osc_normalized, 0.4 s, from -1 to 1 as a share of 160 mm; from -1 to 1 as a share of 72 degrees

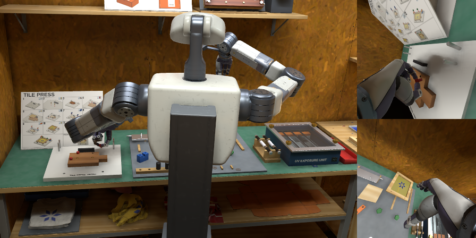R 612 -125 405, 0 0 -100, 100 0 0, 96, tips 15 -12 123, 21 106 124, 4 106 125, -13 107 122, -28 104 102. L 492 441 70, -44 16 -88, -36 -93 1, 3, tips 18 -33 106, 19 -57 108, 7 -45 65, -10 -42 58, -22 -41 53. Base. Camera -1159 13 869, 93 3 -36, 4 -100 4

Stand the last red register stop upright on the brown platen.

[0.000, 0.000, 0.000, 0.000, 0.000, 0.000, -1.00, 0.000, 0.000, 0.000, 0.000, 0.000, 0.000, 0.000, 0.000, 0.000, 0.000, 0.000, 0.000, 0.000, 0.000, 0.000, -0.014, 0.117, -0.017, 0.086, 0.201, 0.021, 1.00, 0.006, -0.005, -0.005, 0.002, 0.005, -0.006, 0.000, 0.000, -0.007, 0.000, 0.001, -0.007, 0.000, 0.000, 0.000, 0.000, 0.000, 0.000]
